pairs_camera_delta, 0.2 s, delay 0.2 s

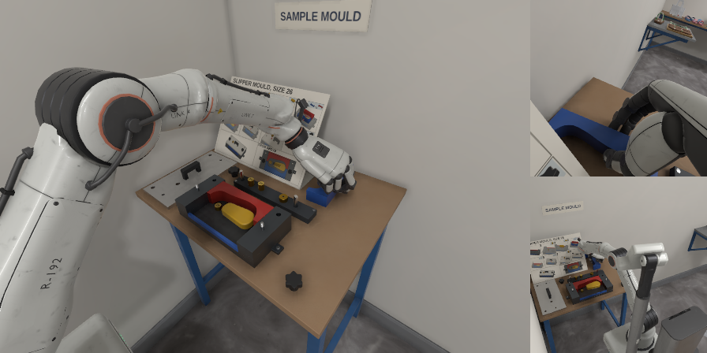R 208 18 779, 26 58 77, 81 31 -51, 28, tips 21 41 176, 34 91 178, 9 91 178, -14 57 90, -30 56 81. Base. Camera 525, -6 -80 -59

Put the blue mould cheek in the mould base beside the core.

position x=+9 y=+10 z=-15 grip=-15 thumb thumb_x=+3 thumb_y=+30 thumb_z=-10 index index_x=-2 index_y=-17 index_z=-5 middle middle_x=-1 middle_y=-14 middle_z=-6 ring ring_x=+0 ring_y=+1 ring_z=-7 little little_x=+0 little_y=+2 little_z=-5 | base forward=+0 left=+0 turn_left=+0.0
